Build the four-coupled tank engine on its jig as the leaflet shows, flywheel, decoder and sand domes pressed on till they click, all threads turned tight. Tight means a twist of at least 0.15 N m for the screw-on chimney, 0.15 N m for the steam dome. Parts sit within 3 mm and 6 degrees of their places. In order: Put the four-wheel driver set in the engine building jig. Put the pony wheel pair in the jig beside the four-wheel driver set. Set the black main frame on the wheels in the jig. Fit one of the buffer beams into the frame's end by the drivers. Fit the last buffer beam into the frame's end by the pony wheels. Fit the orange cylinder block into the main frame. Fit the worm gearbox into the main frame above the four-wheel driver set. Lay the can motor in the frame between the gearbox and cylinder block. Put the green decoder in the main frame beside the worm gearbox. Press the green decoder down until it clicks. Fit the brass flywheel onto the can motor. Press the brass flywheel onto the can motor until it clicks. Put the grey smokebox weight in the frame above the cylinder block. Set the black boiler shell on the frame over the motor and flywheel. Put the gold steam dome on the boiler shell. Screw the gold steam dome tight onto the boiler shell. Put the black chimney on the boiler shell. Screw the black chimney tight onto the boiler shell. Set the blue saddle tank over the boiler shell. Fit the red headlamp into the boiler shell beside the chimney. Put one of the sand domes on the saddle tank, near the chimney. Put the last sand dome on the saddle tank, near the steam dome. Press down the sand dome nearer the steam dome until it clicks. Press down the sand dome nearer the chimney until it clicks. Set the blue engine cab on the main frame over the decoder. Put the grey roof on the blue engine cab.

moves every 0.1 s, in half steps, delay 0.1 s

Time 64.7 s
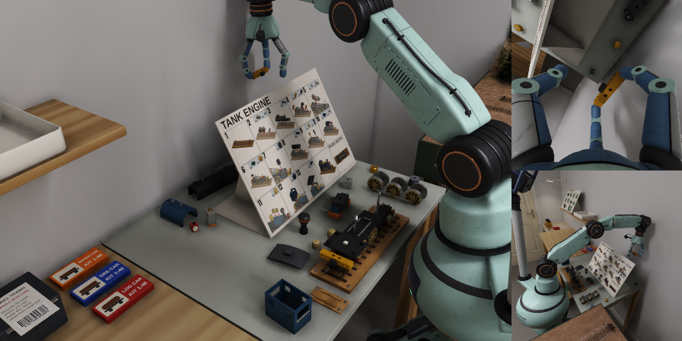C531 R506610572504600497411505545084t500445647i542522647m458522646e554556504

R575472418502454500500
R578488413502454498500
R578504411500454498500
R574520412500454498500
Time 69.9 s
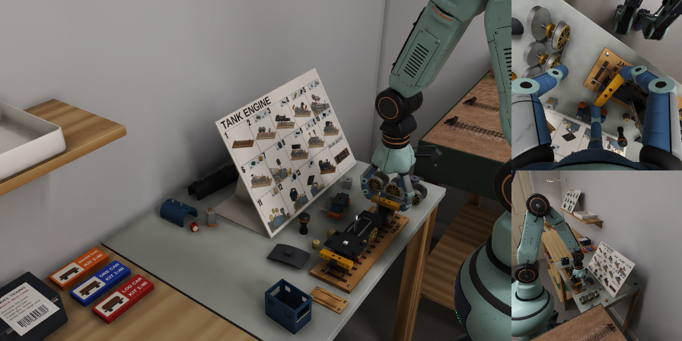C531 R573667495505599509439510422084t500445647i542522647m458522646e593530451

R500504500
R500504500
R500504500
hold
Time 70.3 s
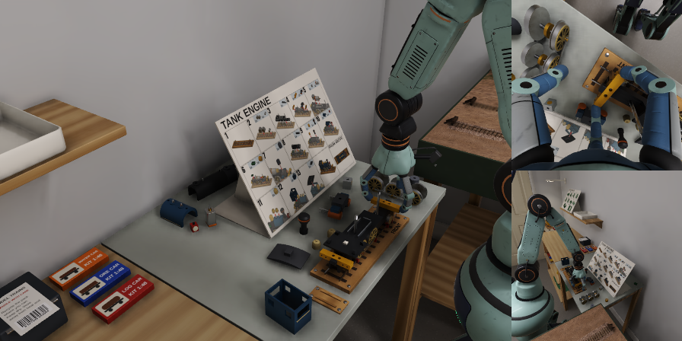C531 R573668495505599509439510422084t500445647i542522646m458522646e592530452

hold
Ri497500500m503500500
Ri500500501m501500500
Rt500498500i502501500m498501500
R500498500i502502500m497502500
R500484498t500501500
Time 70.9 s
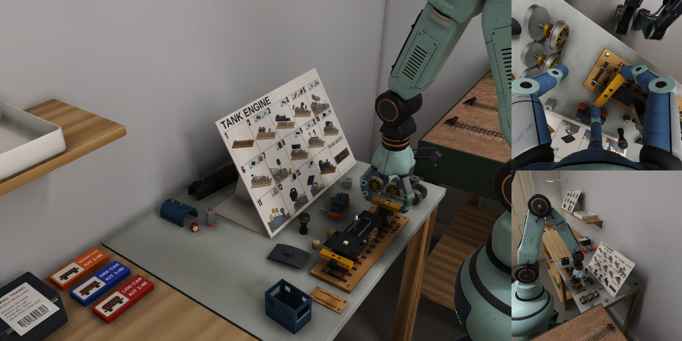C531 R573668495505599509439510422087t500444647i544523647m456523646e592530451

R500470502t500501500i502502500m498502500
R491468517i504503500m497503500
R483474532500502500500i503503500
R481484534500516500500m498502500
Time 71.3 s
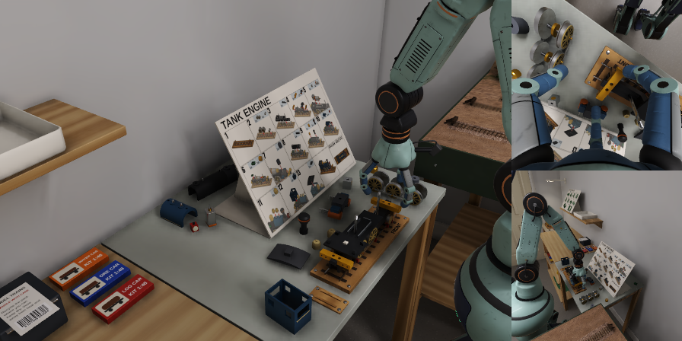C531 R572662497505599509439510422091t500445647i546526647m454525646e595529449

R481492530498534500500
R480494527496552497500m500501500
R476494525497564495500
R471498520499568496500
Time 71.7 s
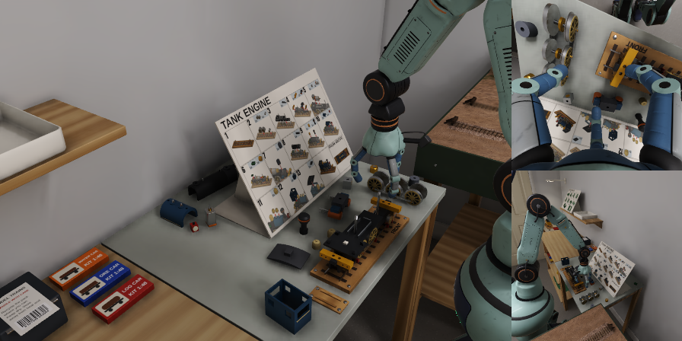C531 R568660503509600505418510444093t500445647i547527647m453527646e591531454

R468500513499570494500
R467500505499570492500
R466502499501570492500
R469502493501570492500
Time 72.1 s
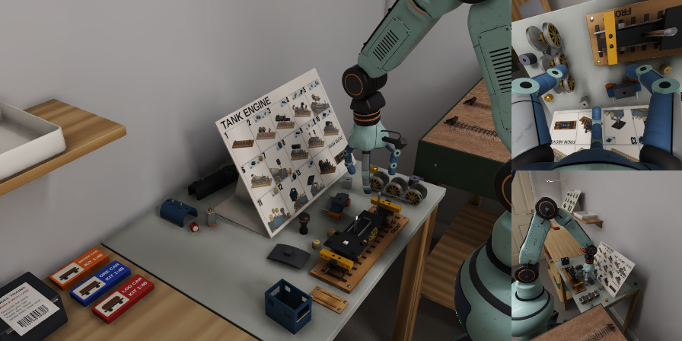C531 R561660505514599498401514492093t500445647i547527647m453527646e586534459

R469502491501568490500
R473504490503558490500
R477506491503546492500
R475512488501530494500
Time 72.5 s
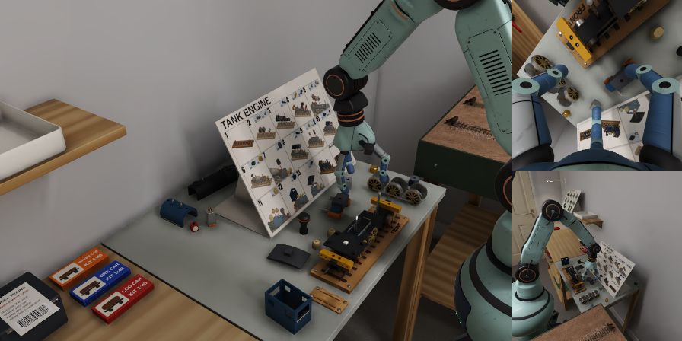C531 R555660503519598492410520538093t500445647i547527647m453527646e581537461

R472518488500516498500
R479522491
R491522495
R498514498
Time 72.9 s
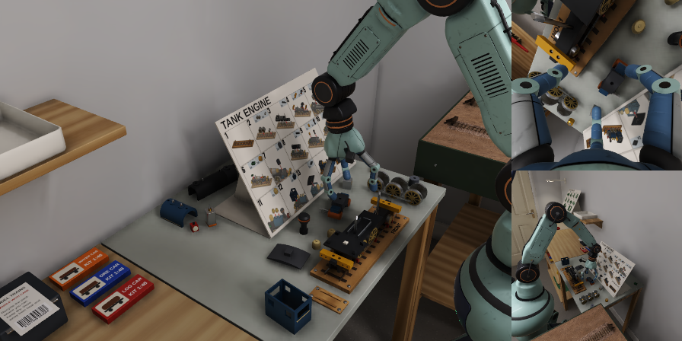C531 R550665501519598490415522548093t500445647i547527647m453527646e577540463

hold
R500500500
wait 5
Rt500522500i503502500m497502500
Rt500521504
